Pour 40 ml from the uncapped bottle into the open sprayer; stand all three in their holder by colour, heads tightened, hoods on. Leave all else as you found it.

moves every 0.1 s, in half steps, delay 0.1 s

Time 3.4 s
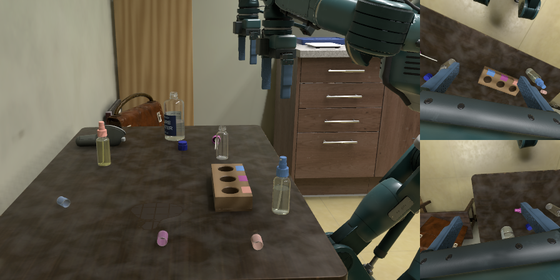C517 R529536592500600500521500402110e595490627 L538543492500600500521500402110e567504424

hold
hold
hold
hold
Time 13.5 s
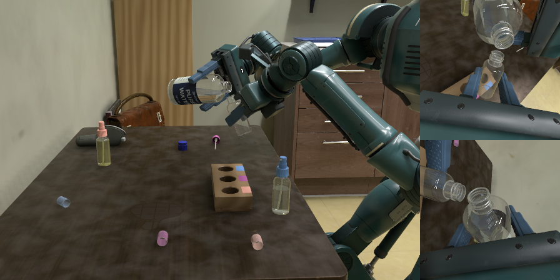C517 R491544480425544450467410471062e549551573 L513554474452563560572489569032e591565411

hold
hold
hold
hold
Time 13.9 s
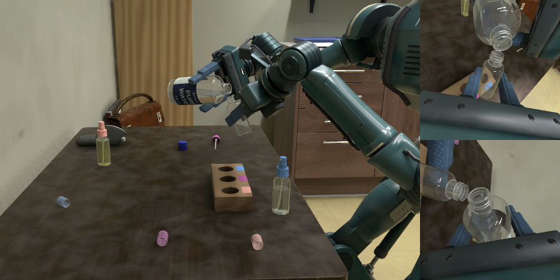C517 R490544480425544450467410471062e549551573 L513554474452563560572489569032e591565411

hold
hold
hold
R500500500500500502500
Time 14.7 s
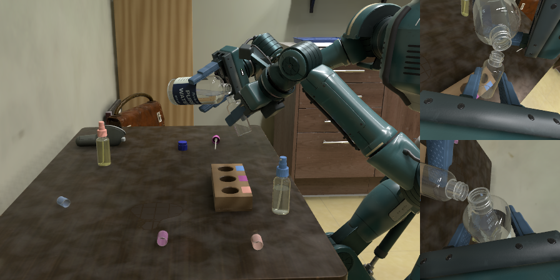C517 R490544480424543451468410470062e549550574 L513554474452563560572489569032e591565411

R500498500503500506500
R500498500503500506500
R500498500503500506500
R500496500503500506500
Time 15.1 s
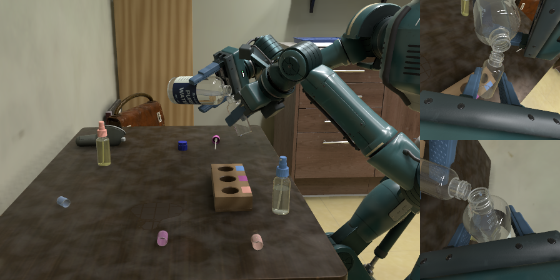C517 R490545480423541452472410468062e549551574 L513554474452563560572489569032e591565411

R500496500503500506500
hold
hold
hold
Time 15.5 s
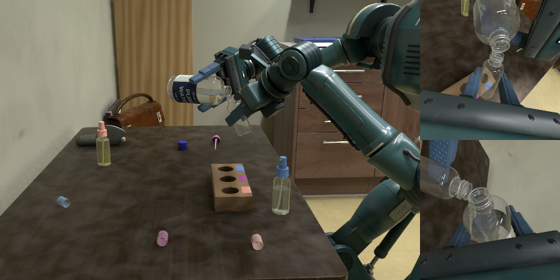C517 R490544480421540452475409466062e549551574 L513554474452563560572489569032e591565411

hold
hold
hold
hold
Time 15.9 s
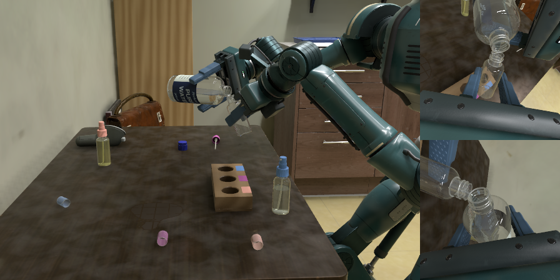C517 R490544480421539452475409466062e549551574 L513554474452563560572489569032e591565411

hold
hold
hold
R500498502503500504500
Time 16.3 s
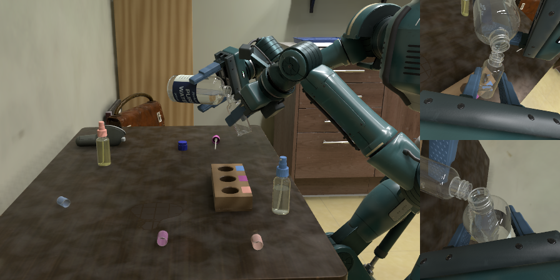C517 R490544480421539452475409466062e549551574 L513554474452563560572489569032e591565411

R498496502505500505500
hold
hold
hold
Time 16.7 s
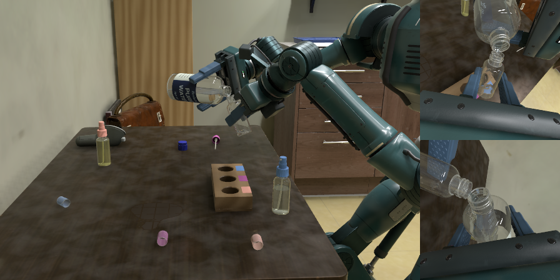C517 R490544481420539453477410464062e549550574 L513554474452563560572489569032e591565411

hold
hold
hold
hold
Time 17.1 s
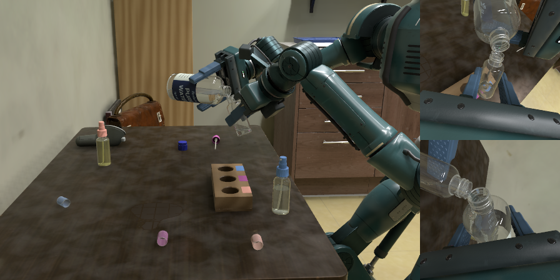C517 R490544481421539453477410464062e549550574 L513554474452563560572489569032e591565411

hold
hold
hold
R500496500500500502500
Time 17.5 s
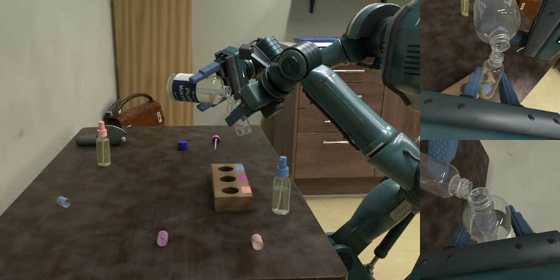C517 R490544481421539453477410464062e549550574 L513554474452563560572489569032e591565411

R500496500501500504500
R502496500
hold
hold
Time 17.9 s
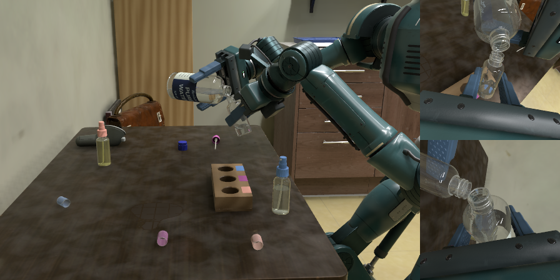C517 R490543480420538453478409464062e549550574 L513554474452563560572489569032e591565411

hold
hold
hold
hold
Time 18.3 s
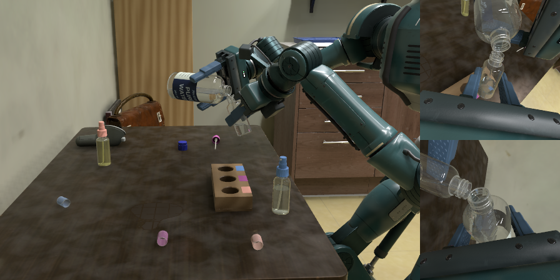C517 R490543480420538453478409464062e549550574 L513554474452563560572489569032e591565411

hold
hold
hold
hold
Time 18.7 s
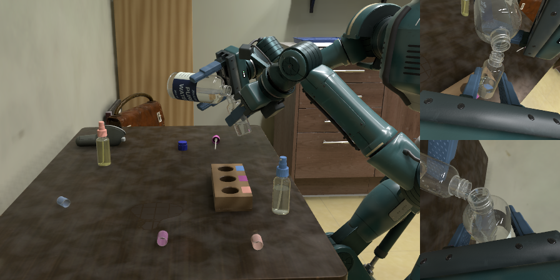C517 R490543481420538453478409464062e549550574 L513554474452563560572489569032e591565411

hold
R500498500502500502500
R498498500503500504500
hold
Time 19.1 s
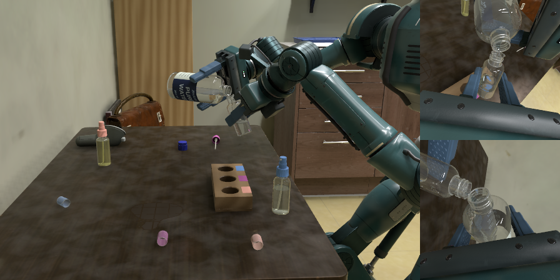C517 R490543481420538454479409464062e549550574 L513554474452563560572489569032e591565411

hold
hold
hold
hold
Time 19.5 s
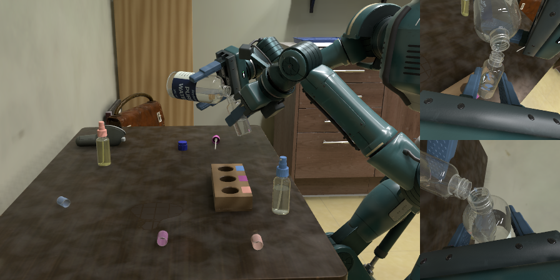C517 R490543481419537454480409463062e549550574 L513554474452563560572489569032e591565411

hold
hold
hold
hold
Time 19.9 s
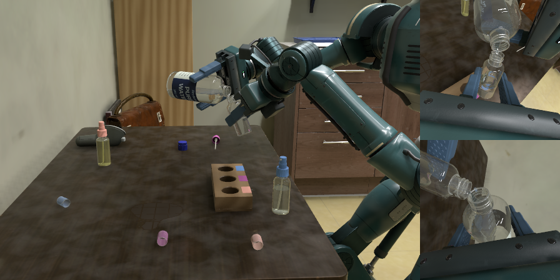C517 R490543481419537454480409463062e549550574 L513554474452563560572489569032e591565411

hold
hold
R502498500
R502498500502500502500
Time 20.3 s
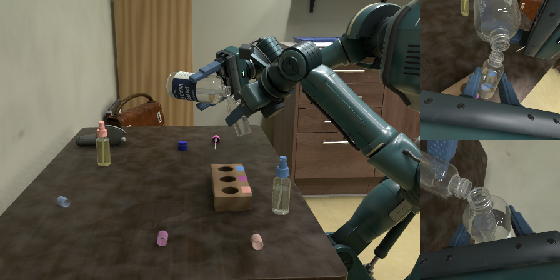C517 R490543481419537454480409463062e549550574 L513554474452563560572489569032e591565411

hold
R500498500
hold
hold
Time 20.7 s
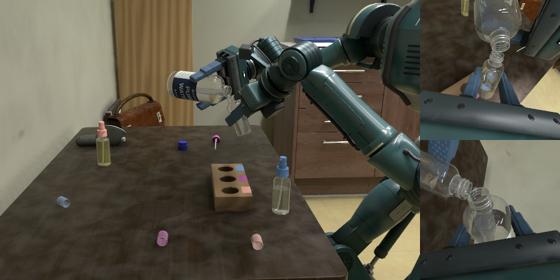C517 R490543481419537454480410462062e548550574 L513554474452563560572489569032e591565411

hold
hold
hold
hold
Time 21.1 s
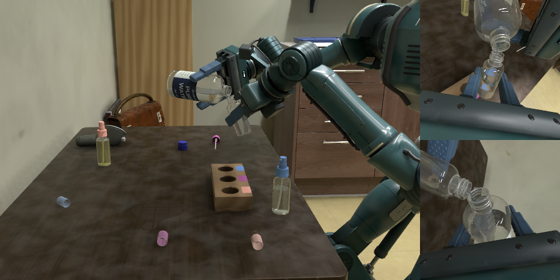C517 R490543481419537454480410462062e548550574 L513554474452563560572489569032e591565411

hold
hold
hold
hold
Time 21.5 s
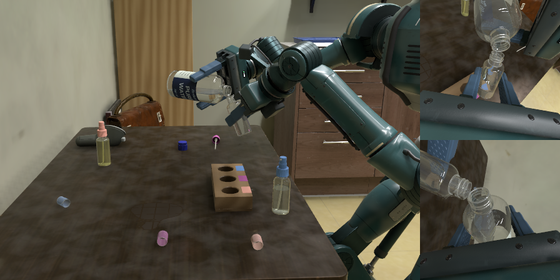C517 R490543481419537454480410462062e548550574 L513554474452563560572489569032e591565411

R502502500495500495500
R502506500492500487500
R502508498490500483500
R502508498490500485500
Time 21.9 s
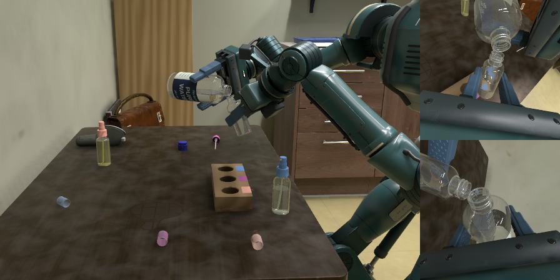C517 R490543481421539453476409465062e549551574 L513554474452563560572489569032e591565411

R502504498495500491500
R502502500
hold
hold
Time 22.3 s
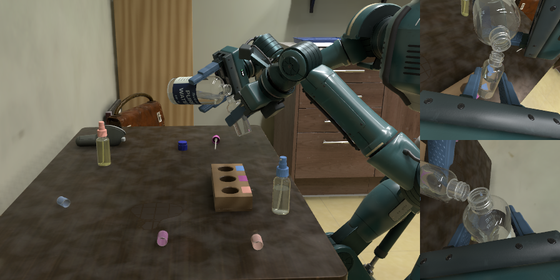C517 R490545480424543451470410469062e549551573 L513554474452563560572489569032e591565411

hold
hold
hold
hold
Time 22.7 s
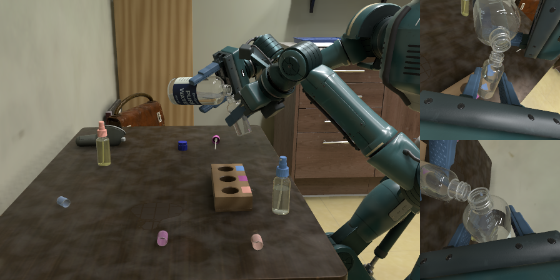C517 R490545480424543451470410469062e549551573 L513554474452563560572489569032e591565411

hold
hold
hold
hold
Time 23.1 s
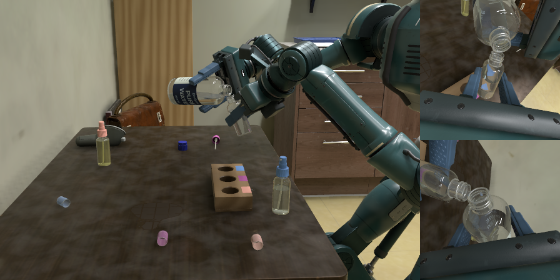C517 R490545480424543451470410469062e549551573 L513554474452563560572489569032e591565411

hold
hold
hold
hold
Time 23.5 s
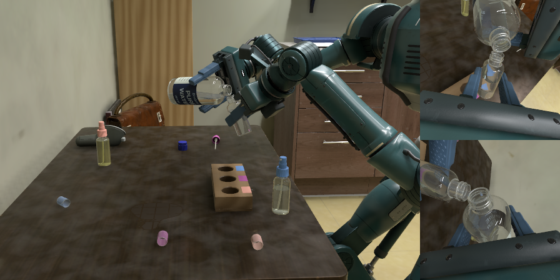C517 R490545480424543451470410469062e549551573 L513554474452563560572489569032e591565411

R498498502497500496500
R495500505495500491500
R491500509490500485500e499494510
R488500514485502480500e500494514 L500500500502500502500
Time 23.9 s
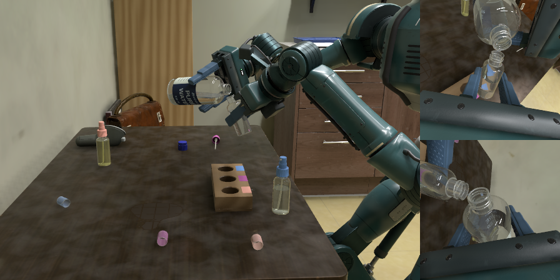C517 R490545481426545450466411471062e549551574 L513554474452563560572489569032e591565411

R484496531478506475500 L500498500505500507500
R481494549474510473500 L498498500506500511500
R478496572468516476500 L498498502508500515500
R476498586467522479500 L498496502511500519500
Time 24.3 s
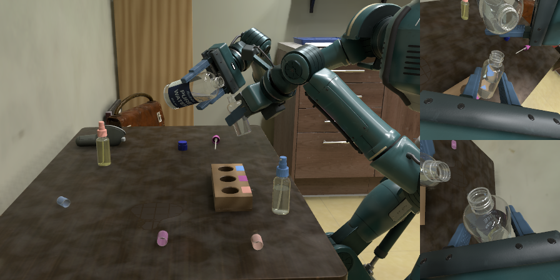C517 R487544487431548447451414486062e550551578 L513553474449559562572490569032e593567411

R475506593467524479500e537514561 L498496502513500520500
R473510595465526479500e539512561 L496494501515500522500
R474516597464526477500 L496494501515500522500
R475518595466524477500 L498494502513500522500
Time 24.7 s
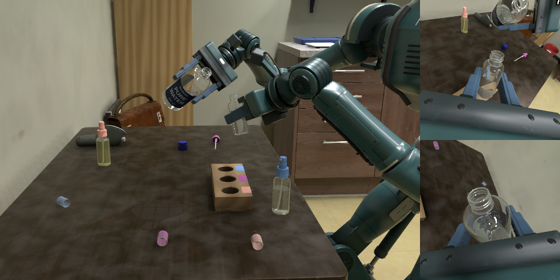C517 R482545506429546447438423516062e558554590 L513552475441546567573494568032e599572411

R474520597467526479500 L498494502513500520500
R474524597467526479500 L498496502511500519500
R475528595467524479500e543506542 L498496500508500513500
R475530595467524479500e540502539 L500498500505500509500
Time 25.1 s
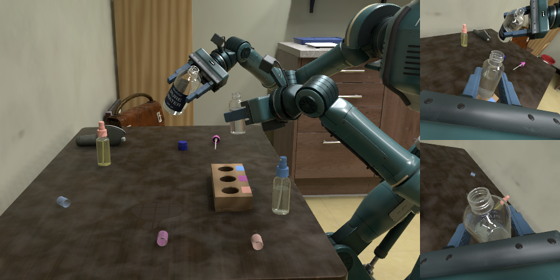C517 R477550526426544449433441545062e567557600 L512551475436531570574499568032e605577413

R475532593467524479500e537502533
R475534593467524479500e534504525
R475536593467524479500e531504522
R475540591469524480500e527504516
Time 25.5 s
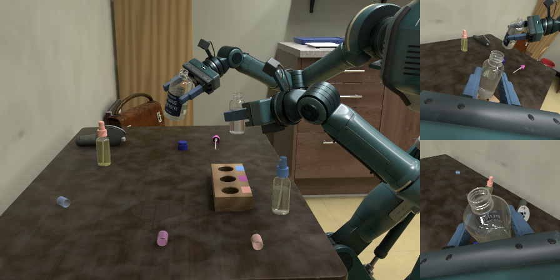C517 R472556545425543451436466568062e574558607 L512551475435526571574500568032e607578413

R478544584471524482500
R481548576473520484500 L500500500
R484548557480516487500
R488548540486512490500
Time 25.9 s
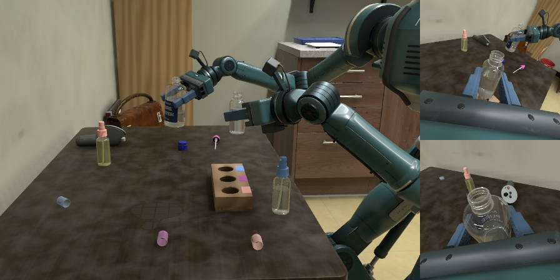C517 R467567565422543454446493584062e580560609 L512551475435526571574500568032e607578413

R493542521493506495500
R497534508
R500522502
R500516500
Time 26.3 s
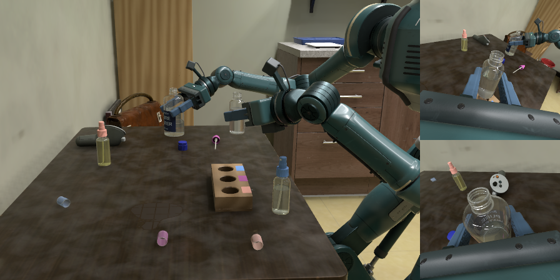C517 R466574569422543455450498586062e581562608 L512551475435526571574500568032e607578413

hold
R500502498500500498500
hold
hold
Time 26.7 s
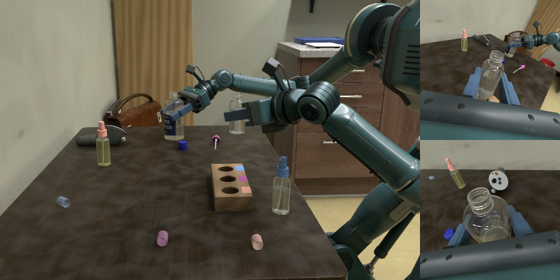C517 R466577569422544455450498586062e581563608 L512551475435526571574500568032e607578413

R500500500500500500536
hold
hold
hold
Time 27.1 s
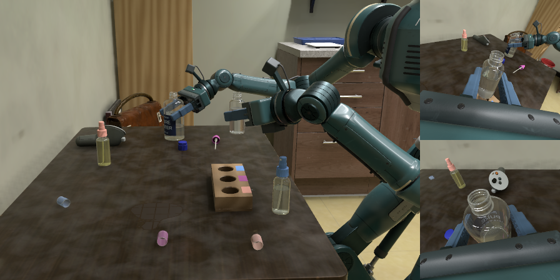C517 R466576569422544455450499586071e581563608 L512551475435526571574500568032e607578413

hold
hold
R502500502
R511496506
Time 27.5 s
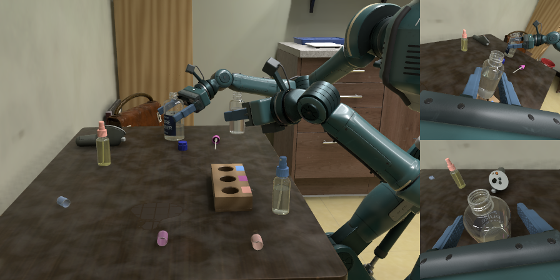C517 R466577569422544455450499586098e581563608 L512551475435526571574500568032e607578413

R522488513
R540480523
R553470529502498502460
R554452526513492504460e542456553
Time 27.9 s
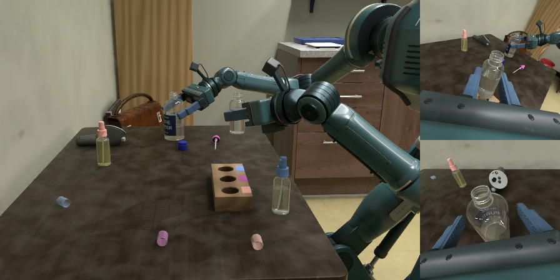C517 R470574571422544455450499586098e585561611 L512551475435526571574500568032e607578413

R547434517527486506460
R535420503546474512463
R523418491563464515500
R514428482575454517500
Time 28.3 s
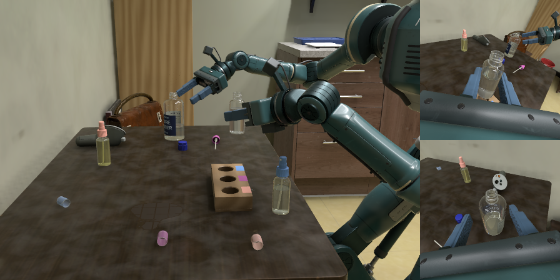C517 R480561575424548456442480579065e591550621 L512551475435526571574500568032e607578413

R511440480581446519500
R513460480583438518500
R513470480583432518500
R515480480581428517500
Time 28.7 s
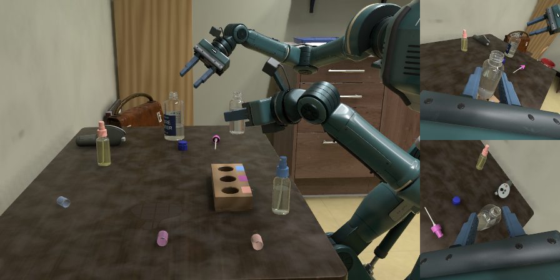C517 R483548571434564461425440529046e583538623 L512551475435526571573500568032e607578413

R517488479577426515500
R519494481575420513500
R520498483570418510500
R520504483566414509500
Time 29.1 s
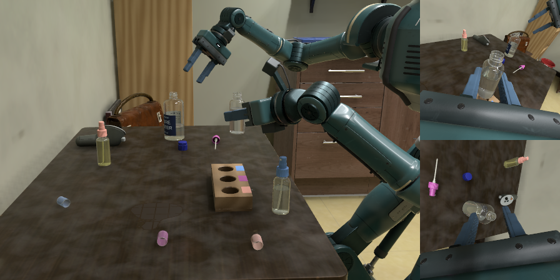C517 R486545566446578468437438454046e573535618 L512551475435526571574500568032e607578413

R522508483564410507500
R524514484559408504500
R524518484557406502500
R526524486552404498500
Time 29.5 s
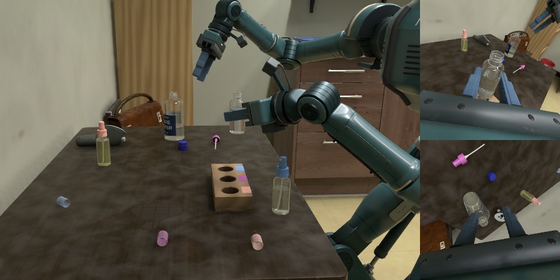C517 R491547563461589476486468406046e566533614 L512551475435526571574500568032e607578413

R526528486548402497500
R528534486542400494500
R528542486537398491500
R529556488533400487500
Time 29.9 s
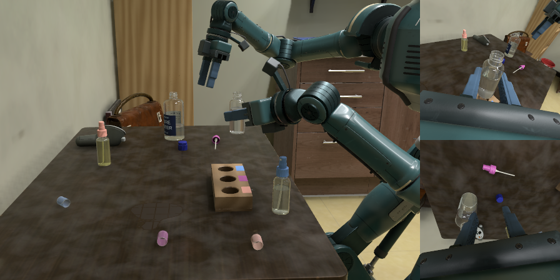C517 R496552560477596486552500415046e561532609 L512551475435526571574500568032e607578413

R525568488528404486500
R523580489522414487500
R521586491516426488500
R515572494511446490500
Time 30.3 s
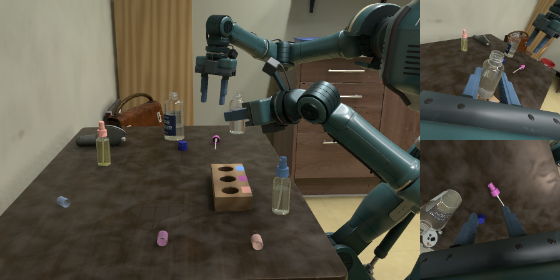C517 R502566557494600496594505468046e559534606 L512551475435526571574500568032e607578413

R510548497507466493500
R504526497504482497500
R500508500
hold
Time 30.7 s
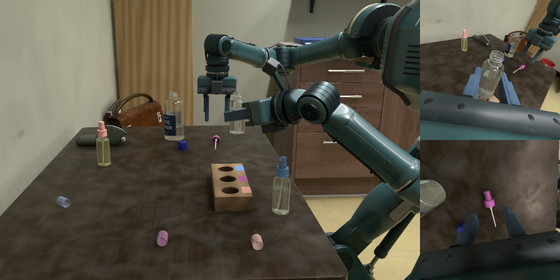C517 R504577556500600500600500496046e559538605 L512551475435526571574500568032e607578413

hold
hold
R500510500500502500500
R500524502
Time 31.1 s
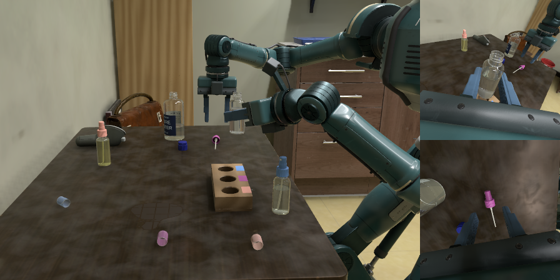C517 R504577556499600500600501496046e559538605 L512551475435526571574500568032e607578413

R500542502500502498500
R501554504500502498500
R498556502498502500500e508512503
R498550500e507510503
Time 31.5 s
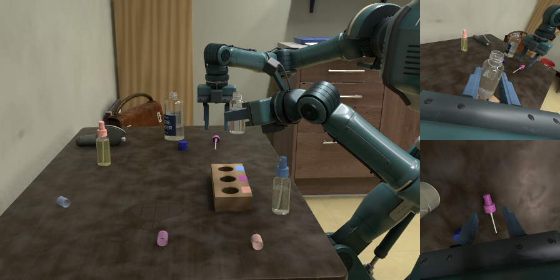C517 R504585557500600500600500495046e560540605 L512551475435526571574500568032e607578413

R500536500
R502524500
R500508500
hold
